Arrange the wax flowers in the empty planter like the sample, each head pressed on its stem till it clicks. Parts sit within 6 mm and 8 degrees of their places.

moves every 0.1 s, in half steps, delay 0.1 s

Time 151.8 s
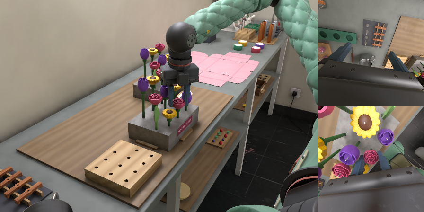C528 R516611463500600500597500525038e612531541 L395572387500600500557500582110e448544275

R504500500
hold
hold
R502500501500500500510
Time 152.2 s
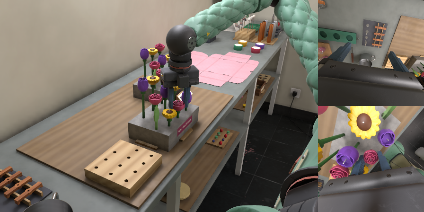C528 R516612463499600500597500525038e612531541 L395571387500600500557500582110e448544275

R502500501500500500508
hold
hold
hold
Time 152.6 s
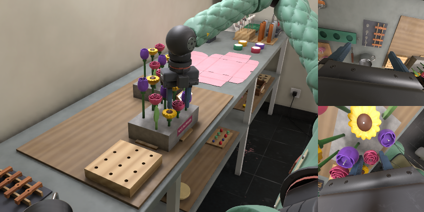C528 R516612464500600500597500525046e612532542 L395571387500600500557500582110e448544275

hold
R503486499
R503470499
R502444501e505486494
R504422502e511478490
